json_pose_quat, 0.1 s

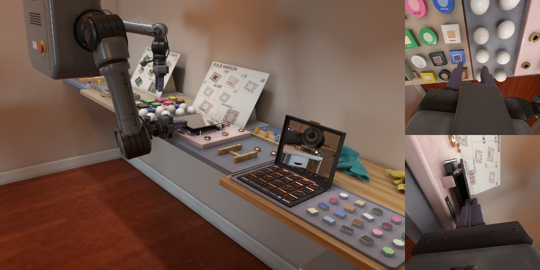R 461 -74 61, 100 2 -1, 1 0 100, 4. L 550 270 141, 0 0 -100, -30 -96 0, 42. Base. Camera -419 -1295 543, 59 73 -33, 79 -62 5
{"right": {"position": [0.461, -0.074, 0.061], "rotation": [0.492, 0.497, 0.506, 0.505], "gripper": 0.004}, "left": {"position": [0.550, 0.270, 0.141], "rotation": [0.001, 0.989, -0.149, 0.001], "gripper": 0.042}, "base": [0.000, 0.000, 0.000]}

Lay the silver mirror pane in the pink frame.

{"right": {"position": [0.462, -0.074, 0.057], "rotation": [0.494, 0.495, 0.504, 0.508], "gripper": 0.000}}
